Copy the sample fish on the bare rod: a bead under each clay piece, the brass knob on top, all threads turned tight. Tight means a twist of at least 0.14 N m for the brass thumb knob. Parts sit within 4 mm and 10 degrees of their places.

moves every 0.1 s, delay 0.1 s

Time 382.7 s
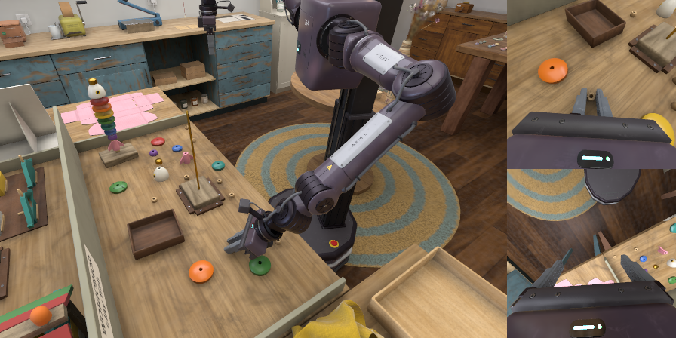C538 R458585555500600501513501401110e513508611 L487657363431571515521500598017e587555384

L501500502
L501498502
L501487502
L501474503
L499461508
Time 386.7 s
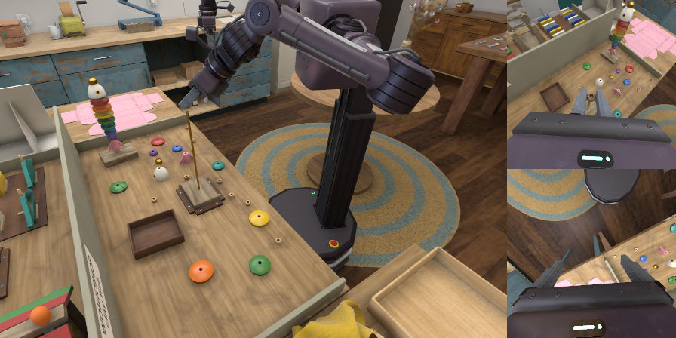C538 R458585555500600501513501401110e513508611 L458580414431571515521500598017e574552382

L502508502
L502512502
L501522502
L501533502
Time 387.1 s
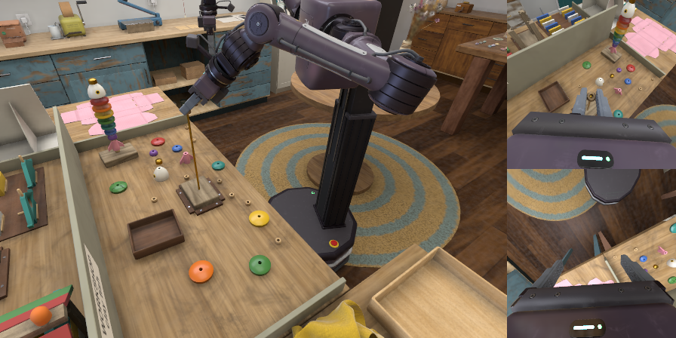C538 R458585555500600501513501401110e513508611 L458585414431571515521500598017e574552382

L501543502
L501549502
L502552502
L502553502
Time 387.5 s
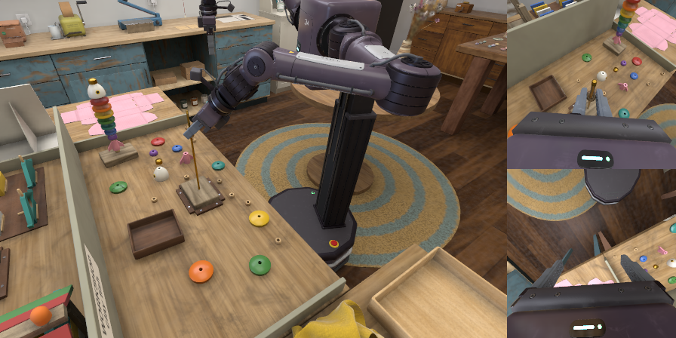C538 R458585555500600501513501401110e513508611 L458605414431571515521500598016e577553382

L501553502
L501553502
L501553502
L501551501
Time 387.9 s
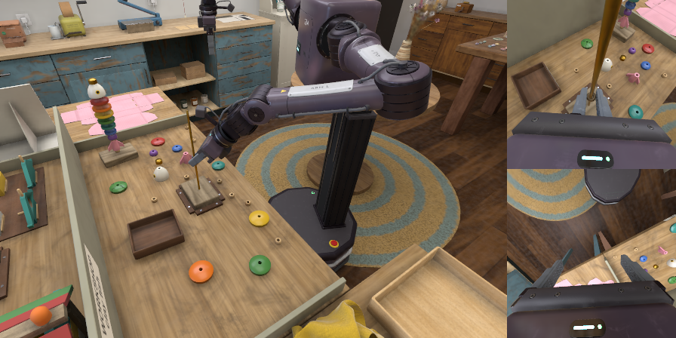C538 R458585555500600501513501401110e513508611 L458628414431571515521500598016e576554382

L501545501
L502537502
L502525502
L501515501500500500512
